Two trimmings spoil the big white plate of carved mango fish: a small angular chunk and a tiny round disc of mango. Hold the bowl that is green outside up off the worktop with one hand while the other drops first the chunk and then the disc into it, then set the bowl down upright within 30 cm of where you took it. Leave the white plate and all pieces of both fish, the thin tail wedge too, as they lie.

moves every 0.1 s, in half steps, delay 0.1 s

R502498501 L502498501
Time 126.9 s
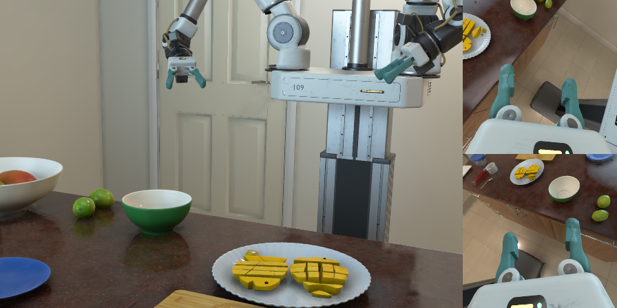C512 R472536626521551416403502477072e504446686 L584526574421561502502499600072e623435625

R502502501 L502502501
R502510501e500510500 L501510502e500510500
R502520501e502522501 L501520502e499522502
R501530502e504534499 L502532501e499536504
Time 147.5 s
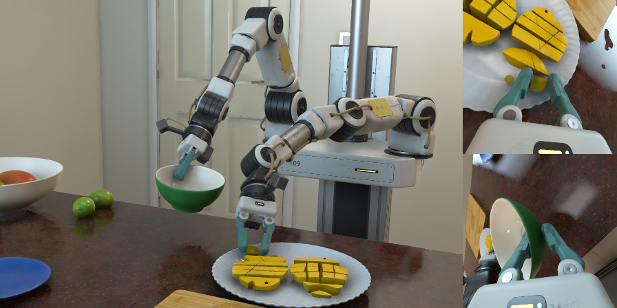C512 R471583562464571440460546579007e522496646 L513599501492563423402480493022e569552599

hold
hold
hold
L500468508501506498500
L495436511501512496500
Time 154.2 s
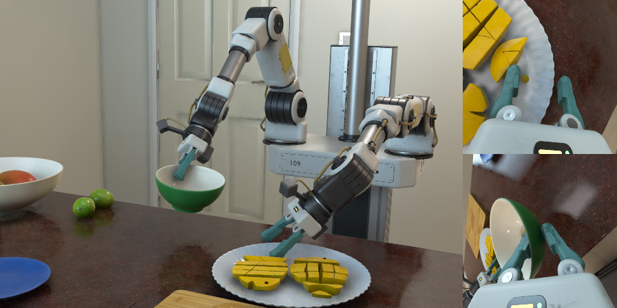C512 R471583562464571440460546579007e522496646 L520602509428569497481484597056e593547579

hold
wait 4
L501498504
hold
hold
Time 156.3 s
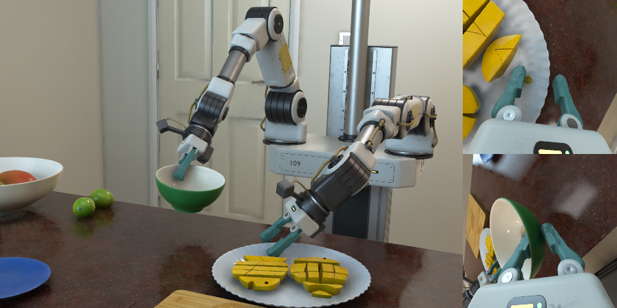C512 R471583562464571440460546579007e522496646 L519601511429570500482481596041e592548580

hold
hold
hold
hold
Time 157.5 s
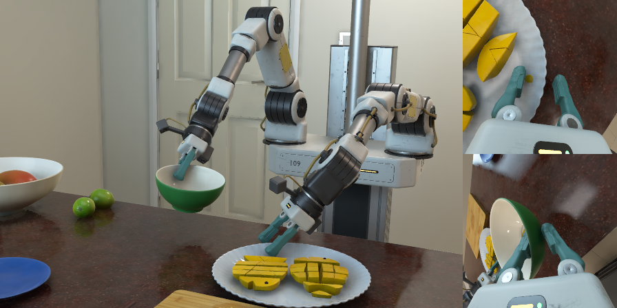C512 R471583562464571440460546579007e522496646 L519602513435575492480494598041e590538583

L503498503498500499500
L503498503
hold
hold
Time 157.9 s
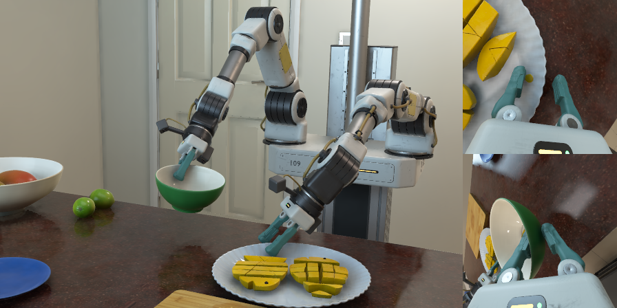C512 R471583562464571440460546579007e522496646 L519602513435576491480495598041e590538583

hold
L499496502
L497496503500498500497
L497498503495496497500
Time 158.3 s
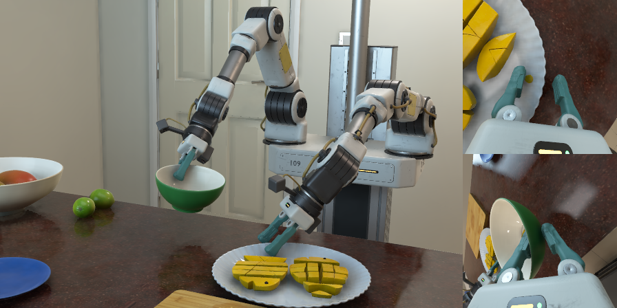C512 R471583562464571440460546579007e522496646 L518602513435576491480495598041e589538583

L499500502489496493500
L501498504490494491500
L501498504492494492492
L501496504493494494500
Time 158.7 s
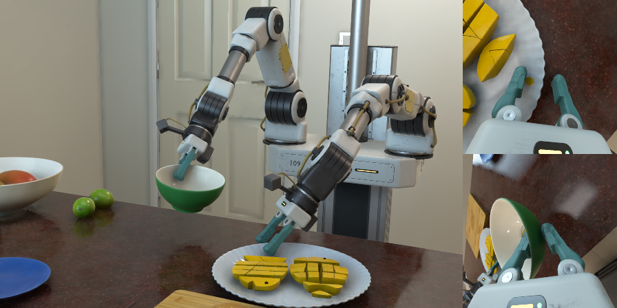C512 R471583562464571440460546579007e522496646 L518602513440578484476502597030e587534586

L503498503495496497500
L503496503
L503498503498498499500
L501498502
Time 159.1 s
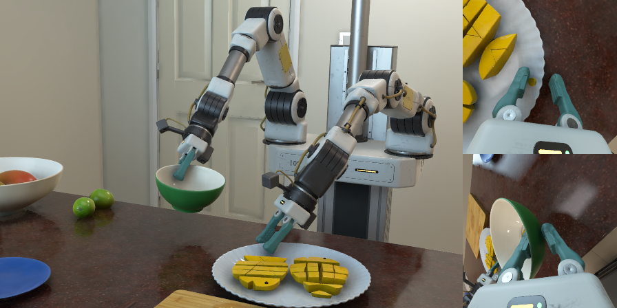C512 R471583562464571440460546579007e522496646 L518602513441579480474505596030e587532587

hold
hold
hold
hold
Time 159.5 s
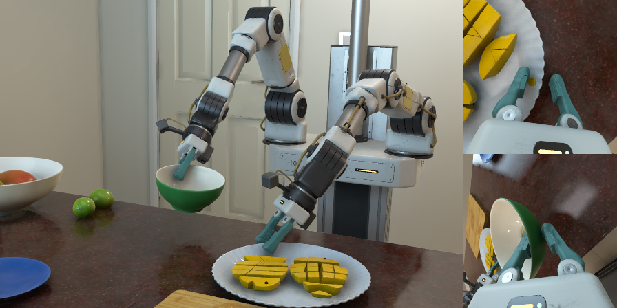C512 R471583562464571440460546579007e522496646 L518602513442579480474505596030e586532587

hold
L502498501
hold
hold
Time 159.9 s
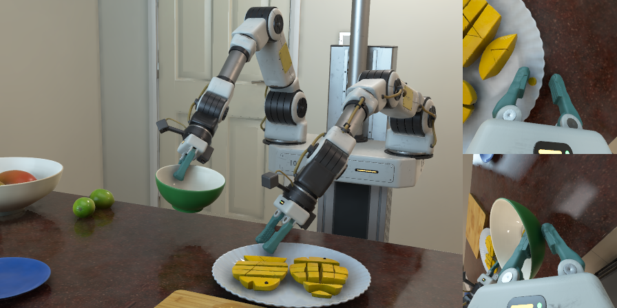C512 R471583562464571440460546579007e522496646 L518602513442579480474505596030e586533587

hold
hold
hold
hold
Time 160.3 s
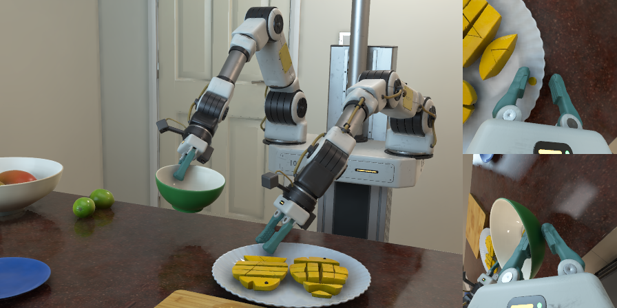C512 R471583562464571440460546579007e522496646 L518602513442579480474505596030e586533587

hold
hold
hold
hold
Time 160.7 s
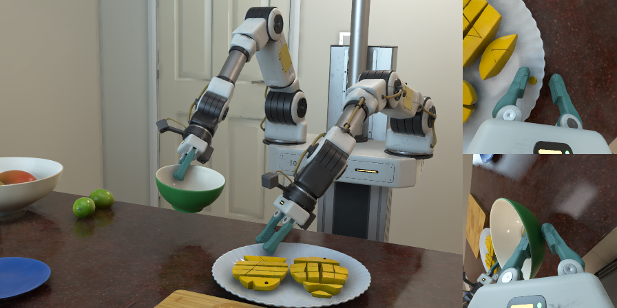C512 R471583562464571440460546579007e522496646 L518602513441579480474505596030e586533587

hold
hold
L501496502502496499496
L499494504503494497492
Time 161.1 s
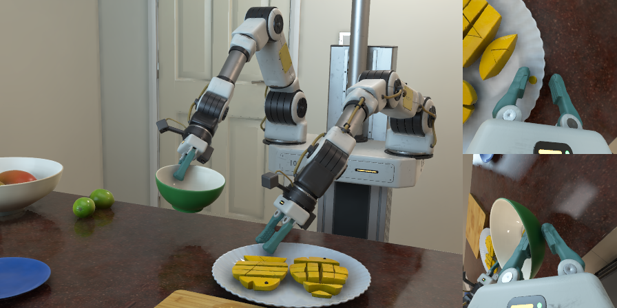C512 R471583562464571440460546579007e522496646 L518602513442579480473505596030e586533587

L499494504507494496500
L501494502509494496489
L502496501513494497500
L501494502515496498496
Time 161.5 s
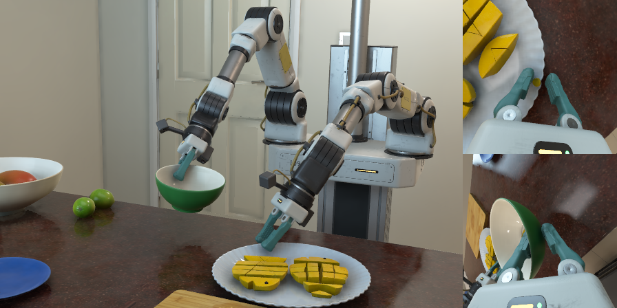C512 R471583562464571440460546579007e522496646 L517601513445582483469499595018e585535587

L501496502515496500500
L503496503513496499500
L503498503
L503500503
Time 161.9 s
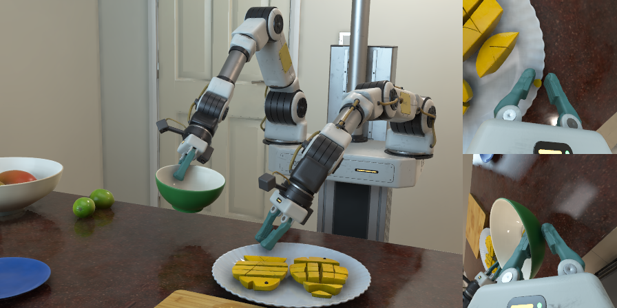C512 R471583562464571440460546579007e522496646 L517601513446584489467491594014e584540586

hold
hold
hold
L505498503
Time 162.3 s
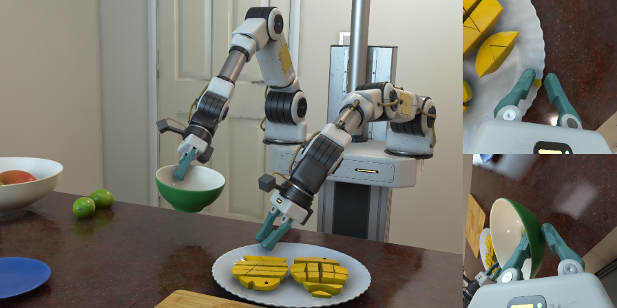C512 R471583562464571440460546579007e522496646 L517601513446584489467491594014e584540586

hold
hold
hold
L501498502500500500497
hold
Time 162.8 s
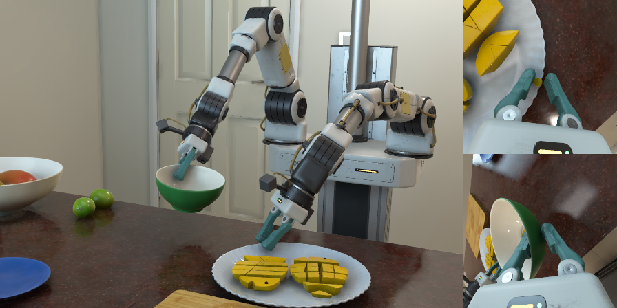C512 R471583562464571440460546579007e522496646 L518601513446584489467491594014e585539586

hold
hold
hold
hold
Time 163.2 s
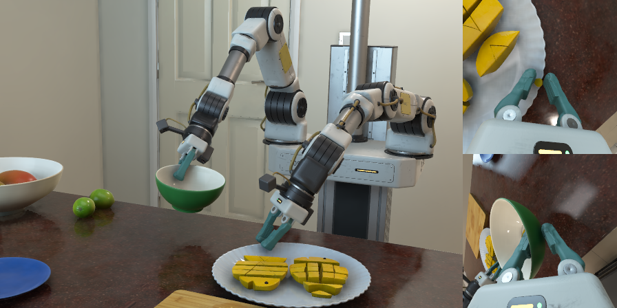C512 R471583562464571440460546579007e522496646 L517601513446584489467491594012e585540586

L503498503
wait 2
L503496503
L503494503
L503490503
L501488502
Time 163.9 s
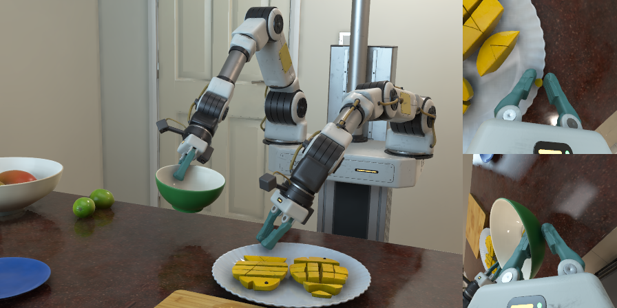C512 R471583562464571440460546579007e522496646 L518601513446584489467491594011e585539586

L501486502
L503486503
L503488503
hold
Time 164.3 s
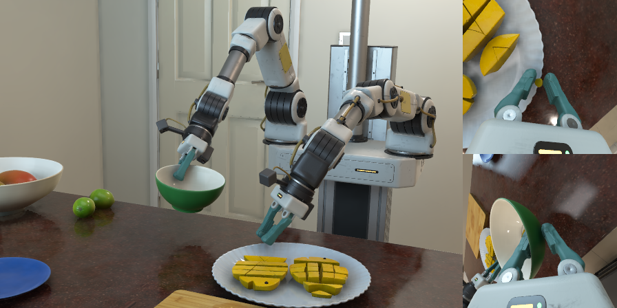C512 R471583562464571440460546579007e522496646 L518598513446584489467491594011e585538586

hold
hold
L498470506499500502500
L494442509
L491422512497500503500
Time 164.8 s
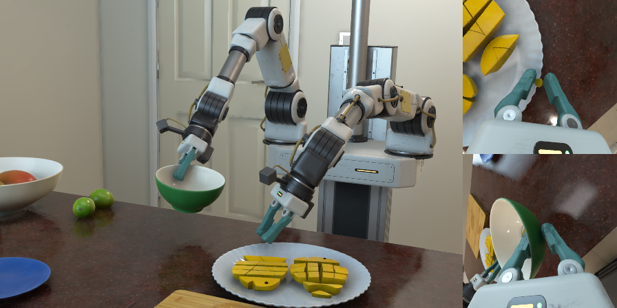C512 R471583562464571440460546579007e522496646 L517595513446583488467491594011e585535587

L488420515
L483422518497500503500
L475428523495502503500
L462438534495502505500
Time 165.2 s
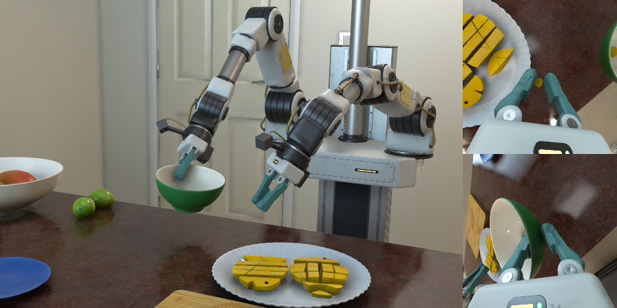C512 R471583562464571440460546579007e522496646 L513577517444582486467493594011e584528591

L451452543495500505500e490476522
L441468551495500505500
L438482556495500505500
L436492556494500507500
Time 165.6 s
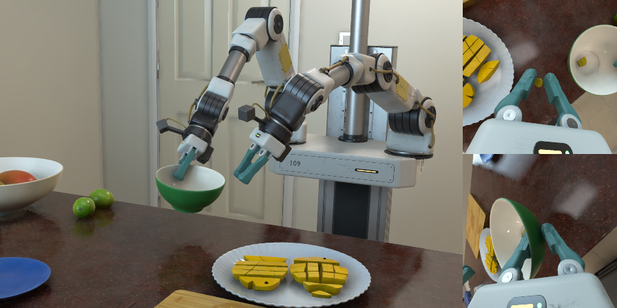C512 R471583562464571440460546579007e522496646 L502571525442580484468495595011e581523597

L436496556494500507500
L435498557494502507500
L436500556495502505500
L441508553495500505500
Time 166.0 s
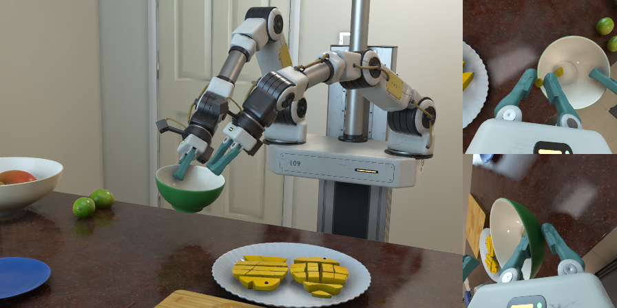C512 R471583562464571440460546579007e522496646 L488570537438576481468498595011e575523603

L449518545495500505500
L462530535
L475538524
L485540519
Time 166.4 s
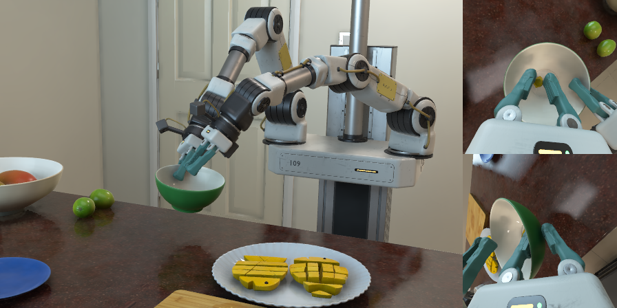C512 R471583562464571440460546579007e522496646 L478575545437575479468500595011e571527606

L490534514500500500515
L496518507
hold
L504498501499500502500
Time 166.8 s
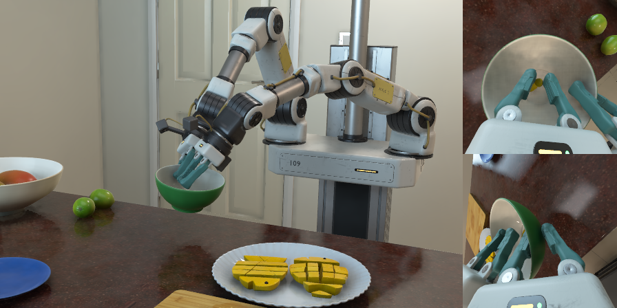C512 R471583562464571440460546579007e522496646 L476582547437575479468500595011e569529607

hold
hold
hold
hold
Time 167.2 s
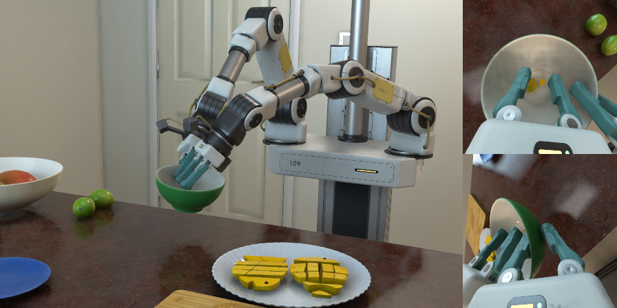C512 R471583562464571440460546579007e522496646 L476582547436574479468500595026e569529607

R504510501495500497500 L521470508
R506526500490500491500 L542444515
R506534500488500491500 L562432523499496502500
R506532500488500491500 L577438529499494502500
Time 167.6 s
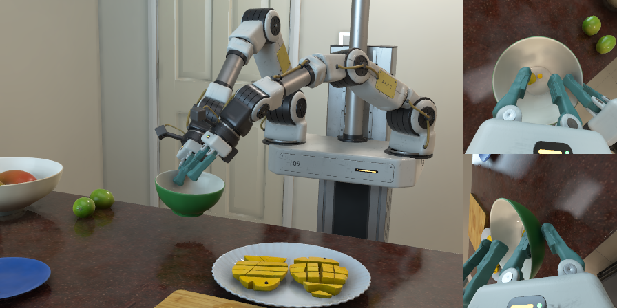C512 R471588562467570436462552577007e519498644 L483573549436573478467500594026e575517610

R506532500488500491500 L587448531498492501500
R506532500488500491500 L593456533498492501500
R506526500491500494500 L593462533499492502500
R504518501 L587464529499492502500
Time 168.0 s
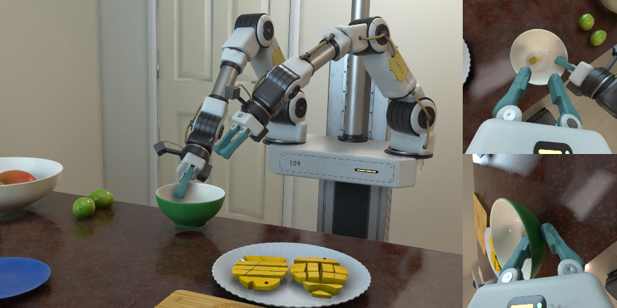C512 R472596561471567432466559573007e515501642 L502563556435571473461500592026e589500619

R504514501499500498500 L573470523499492502500
R504508501 L553478518
R502504501 L530488510500498500500
R501500502
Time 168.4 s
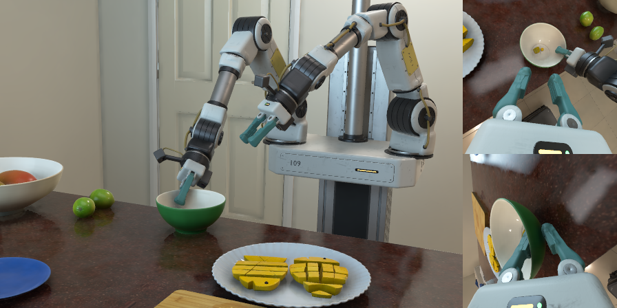C512 R472598561471567431466560572007e514503640 L511559559436570470459500591026e598493624

hold
R501498502500500500500
hold
hold
R502500501502500501533
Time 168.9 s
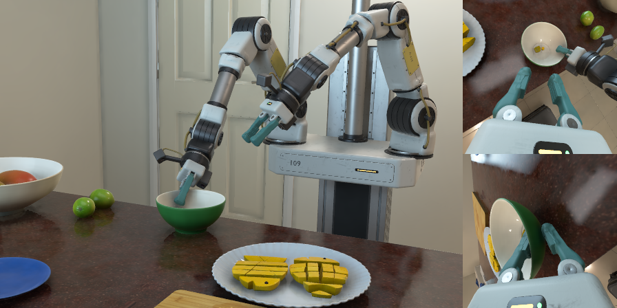C512 R472598561471567431466560572007e514503640 L511559559436571470459500591026e598493624

hold
hold
hold
R502498501
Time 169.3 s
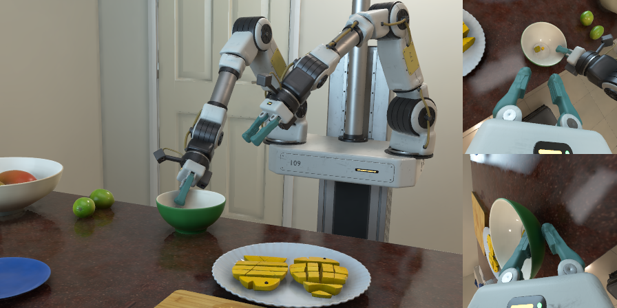C512 R472598561471567432466559573023e514503640 L511559559436571470459500591026e598493624

hold
hold
hold
R507488506
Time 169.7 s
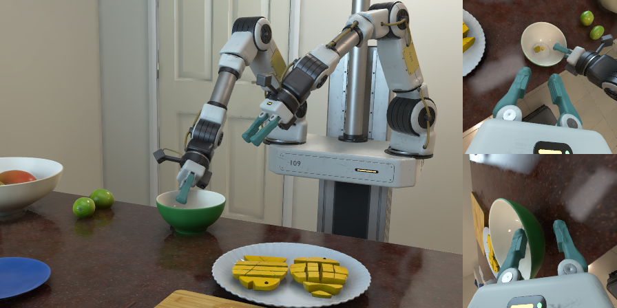C512 R472598561471567432466559573040e514503640 L511559559436571470459500591026e598493624

R516472517
R526458527
R529452532
R534450538
